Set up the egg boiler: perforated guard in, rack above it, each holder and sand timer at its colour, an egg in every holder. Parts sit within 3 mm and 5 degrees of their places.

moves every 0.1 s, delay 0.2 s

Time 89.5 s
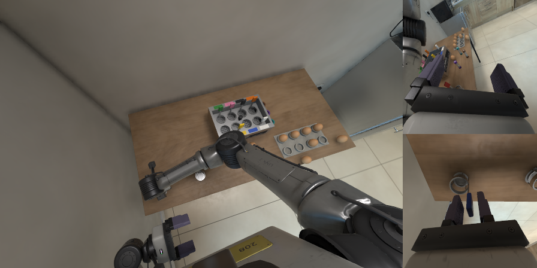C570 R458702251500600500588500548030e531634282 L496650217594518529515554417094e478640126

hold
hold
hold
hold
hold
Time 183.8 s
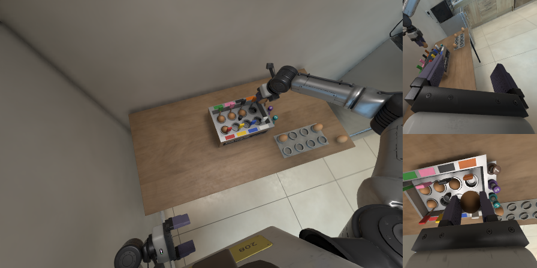C570 R577670357493597523595500530038e632593292 L496650217594518529515554417094e478640126

R499525501
R499532501
R499539502
R498542504
R498540506
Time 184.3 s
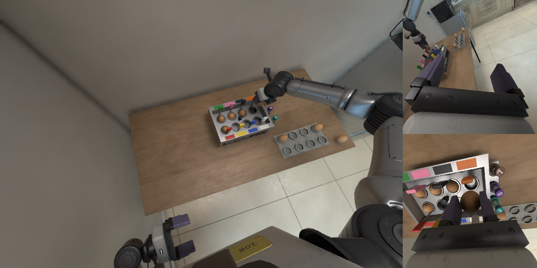C570 R577681358493597523595500530038e628599294 L496650217594518529515554417094e478640126

R498535506
R499527504
R499519502
R500513501
R500510501
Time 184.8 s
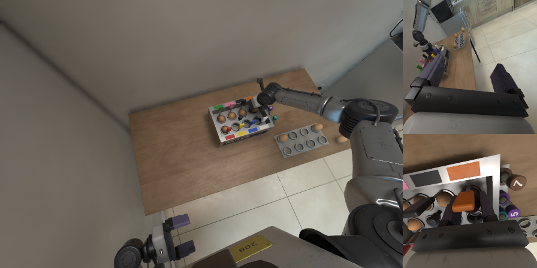C570 R576700360493597523595500530038e619608296 L496650217594518529515554417094e478640126

R500508500
R500507500
hold
R500501500500500500510
R500500500500500500508
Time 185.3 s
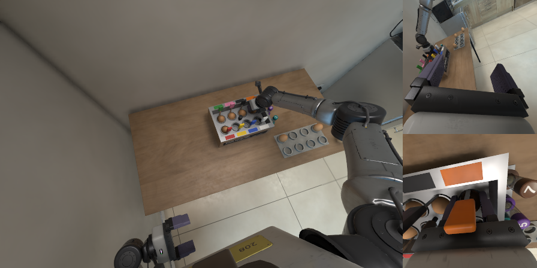C570 R576704360493597523595500530038e617611296 L496650217594518529515554417094e478640126

R500500500
hold
hold
hold
hold
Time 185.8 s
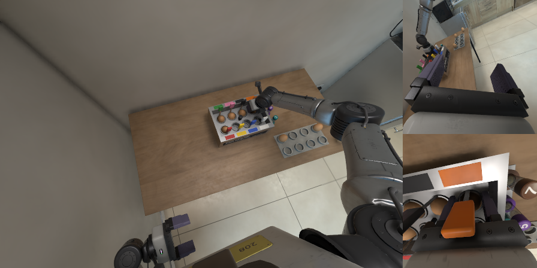C570 R576705360493597523595500530046e617611296 L496650217594518529515554417094e478640126

hold
hold
hold
hold
hold
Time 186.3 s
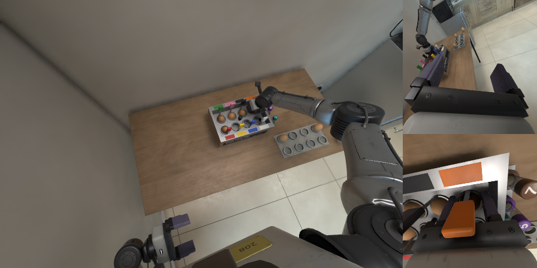C570 R576704360493597523595500530046e617611296 L496650217594518529515554417094e478640126

L500502500
R500499500e503500501 L500505500e500505500
Re505502501 L500509500e500509500
Re507505500 L500512500e500513500
Re508506499 L500514500e500515500
Re509508499 L500517500e500517500
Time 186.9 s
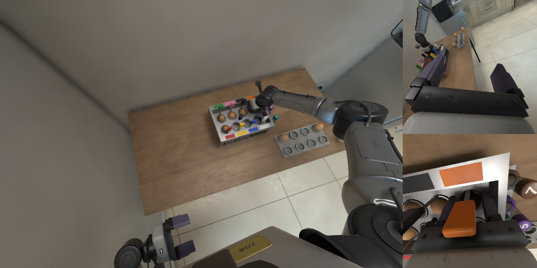C570 R573700366493597523596500529046e615607302 L492649224594518528514554417094e473639133

Re509508499 L500518500e500519500
Re509509499 L500520500e500520500
Re509509499 L500521500e500521500
Re509510499 L500522500e500521500
Re508510499 L500522500e500521500
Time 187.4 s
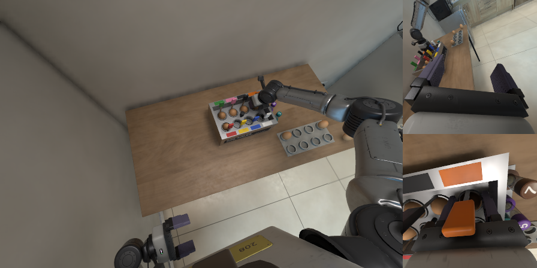C570 R570690365493597523595500530046e616601300 L489649222594518529515554417094e471638131

Re508510498 L500521500e500521500
Re508511498 L500520500e500521500
Re507511498 L500518500e500521500
Re506509499 L500516500e500518500
R500501500e504508499 L500513500e500514500
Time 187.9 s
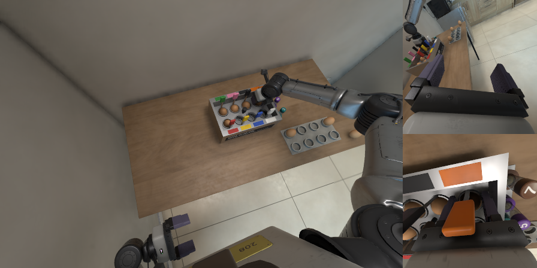C570 R571676365493597523596500529046e622594299 L491646222594518528515554417094e472636131

Re503506499 L500510500e500510500
L500508500e500508500
L500505500
hold
hold
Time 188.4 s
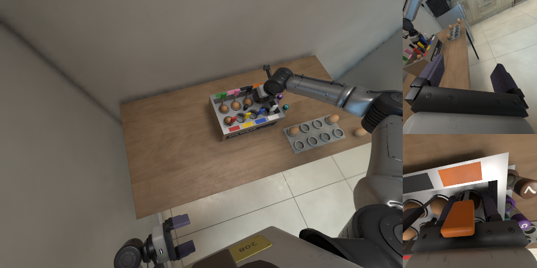C570 R570674366493597523595500531046e623594301 L491649222594518530516554418094e474639131

hold
hold
R500489500
R500476500500500500512
R500462501
R501455499
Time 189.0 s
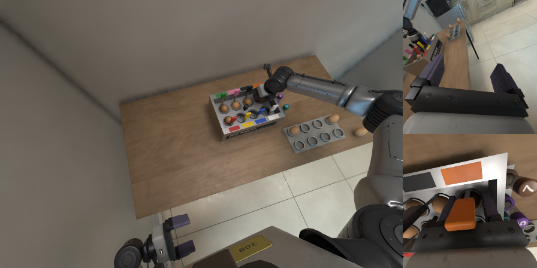C570 R571670365493597523595500530046e625592299 L490649222594518529515554417094e472639131

R505455495500501500500
R511460491500504500500
R520472484500511500500
R527484478500520500500
R533498473500531500500
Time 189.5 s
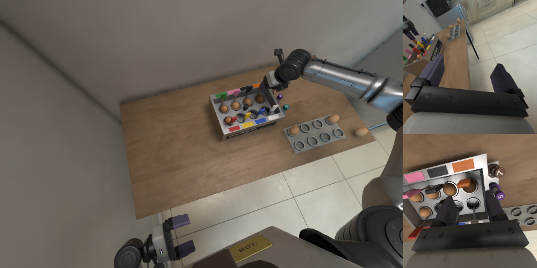C570 R575649362494597524597500523058e633583294 L490649222594518529515554417094e472639131

R535507471500539500500
R536514470500543500500
R536518470500545500500
R536521469500545500500
R536523469500544500500
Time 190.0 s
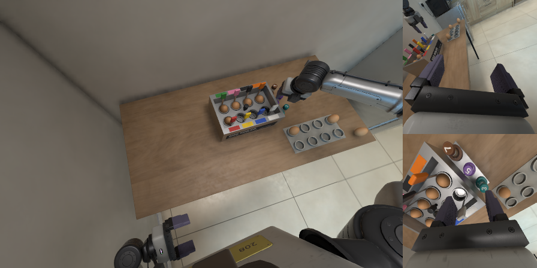C570 R593653347511597522590500457058e642578283 L490649222594518528515554417094e472639131

R536525469499544500500
R535528469500542500500
R532531471500532500500
R528532475500521500500
R519529483500511500500
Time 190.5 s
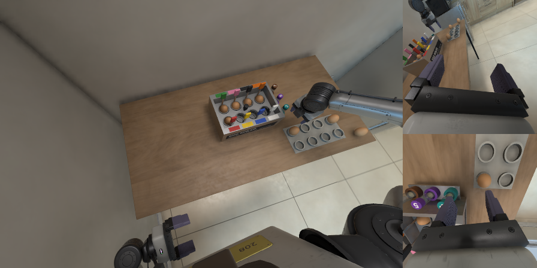C570 R611667331523597510539500408058e646576276 L490649222594518528515554417094e472639131

R510524491
R503514497
R500505499500500500500
R500500500
hold
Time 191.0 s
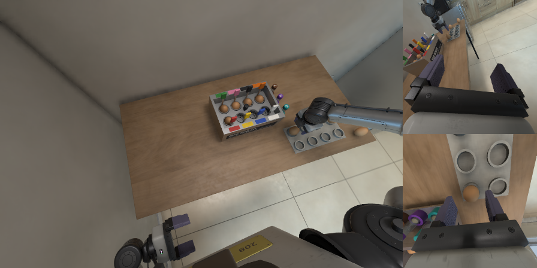C570 R617676326523597507529500404058e646578276 L490649222594518529515554417094e472639131

R500502500
R500512501
R500523501
R500527500
R500523500
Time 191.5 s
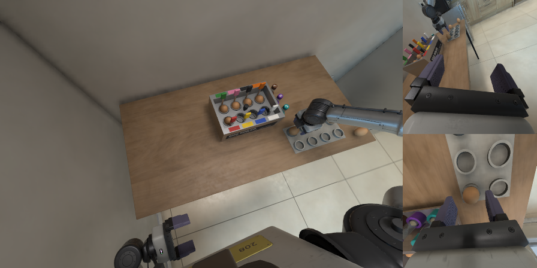C570 R617681326523597507529500404058e645581277 L491649222594518529515554417094e472639131

R500513500e495505507
R500504500e498499504
hold
R500500499500500500477
hold
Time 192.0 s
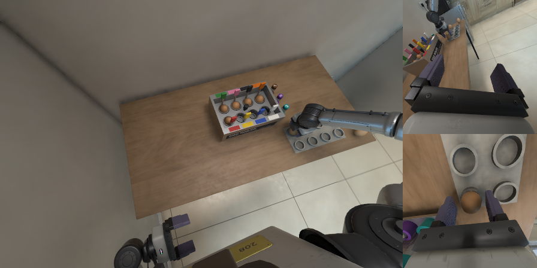C570 R617687326524597507529500404058e643584280 L490649222594518529515554417094e472639131

hold
hold
hold
hold
hold
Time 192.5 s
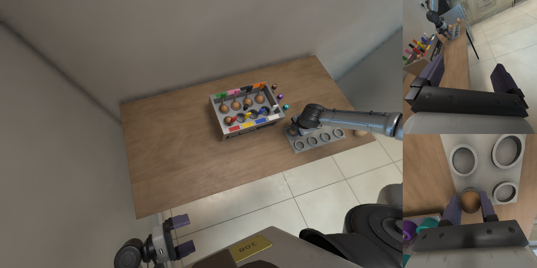C570 R617687326524597507529500404038e643584280 L490649222594518529515554417094e472639131

R500500500500500500496
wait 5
R500491500
R499481500
R498468501
R495459502
R490453503500501500500
R484451503499504500500
